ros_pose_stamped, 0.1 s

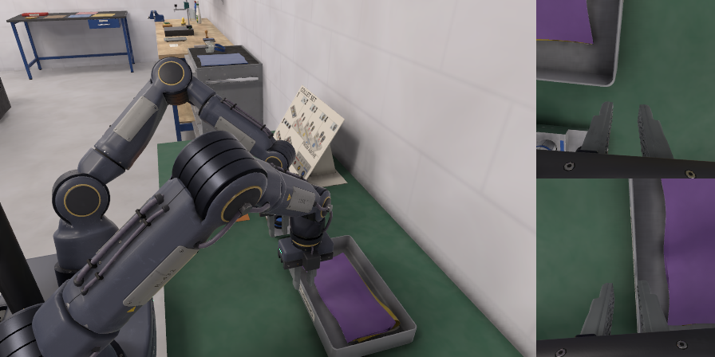R 514 -20 962, 1 1 -100, 100 -1 1, 23. L 516 170 963, 0 0 -100, -100 0 0, 25. Base. Camera 261 -577 1596, 25 82 -51, 96 -29 0
right_pose: {position: {x: 0.5141, y: -0.0203, z: 0.9618}, orientation: {x: -0.710, y: -0.704, z: -0.005, w: 0.001}}
right_gripper: {position: 0.0233}
left_pose: {position: {x: 0.5158, y: 0.1698, z: 0.9627}, orientation: {x: -0.706, y: 0.708, z: -0.001, w: 0.001}}
left_gripper: {position: 0.0253}
base: {forward: 0.0000, left: 0.0000, turn_left: 0.000}

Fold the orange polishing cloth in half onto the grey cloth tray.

right_pose: {position: {x: 0.5139, y: -0.0189, z: 0.9620}, orientation: {x: -0.710, y: -0.704, z: -0.005, w: 0.001}}
left_pose: {position: {x: 0.5156, y: 0.1712, z: 0.9625}, orientation: {x: -0.706, y: 0.708, z: -0.001, w: 0.001}}
base: {forward: 0.0005, left: 0.0313, turn_left: 0.000}
